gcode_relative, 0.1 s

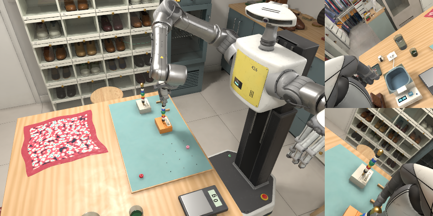R 529 -78 171, 0 0 -100, -7 -100 0, 3, tips 16 36 134, 18 63 135, 7 48 68, -11 46 60. L 399 546 415, 0 0 -100, -100 0 0, 104, tips 9 10 133, 25 -112 135, 6 -113 135, -11 -113 131. Base. Camera 911 792 888, -31 -72 -62, -92 40 -1

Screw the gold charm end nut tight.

T1 G91 G1 X-0.4 Y-0.3 Z-0.2 A0.1 B0.1 C-10.0 S0.0
